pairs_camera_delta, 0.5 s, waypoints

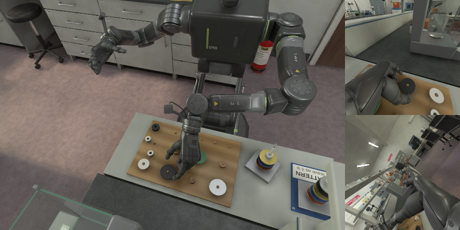R -228 -207 776, 63 48 -61, -76 52 -39, 96, tips 15 -12 123, 21 106 124, 4 106 125, -13 107 122, -28 104 102. L -2 170 710, -50 67 55, -30 -73 61, 42, tips 15 -8 124, 15 -86 125, 6 -43 74, -10 -40 66, -21 -40 59. Base. Camera 1513, -5 -62 -78

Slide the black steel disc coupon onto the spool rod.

R: position x=+0 y=+0 z=+0 | L: position x=-10 y=+19 z=+17 rotation rx=+0.0 ry=-0.1 rz=+0.0 grip=-13 thumb thumb_x=+0 thumb_y=-10 thumb_z=+0 index index_x=+1 index_y=+10 index_z=+0 middle middle_x=+0 middle_y=+0 middle_z=-2 ring ring_x=+0 ring_y=+0 ring_z=-2 little little_x=+0 little_y=+0 little_z=-1 | base forward=+0 left=+0 turn_left=+0.0
